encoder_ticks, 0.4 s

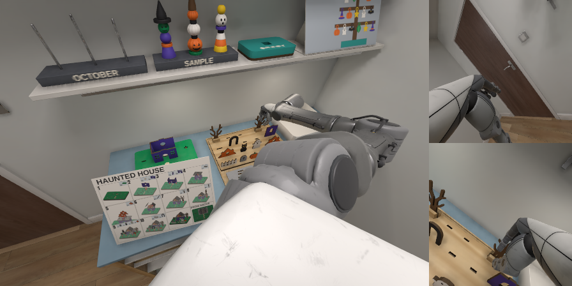R joints -45 61 25 90 61 -30 18, 246 -845 956, 9 -4 -100, 81 -58 9, 8, tips 16 33 134, 17 68 135, 7 47 80, -11 43 71. L joints -10 52 -20 132 -7 -50 57, 520 353 1043, 46 0 -89, -89 1 -46, 104, tips 9 10 133, 25 -112 135, 6 -113 135, -11 -113 131. Torso joints 872. Base. Head -58 47. Camera 93 -69 1570, 36 -58 -73, -85 -53 0
1540,2745,2338,3075,2737,1703,2257,8,16,33,134,17,68,135,7,47,80,-11,43,71,1933,2638,1824,3552,1966,1484,2700,104,9,10,133,25,-112,135,6,-113,135,-11,-113,131,872,0,0,2048,1387,2583

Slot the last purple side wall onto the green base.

1540,2792,2327,2932,2935,1736,2085,8,16,33,134,17,69,135,7,47,80,-11,43,71,1933,2638,1823,3552,1967,1483,2700,104,9,10,133,25,-112,135,6,-113,135,-11,-113,131,872,0,0,2048,1387,2583
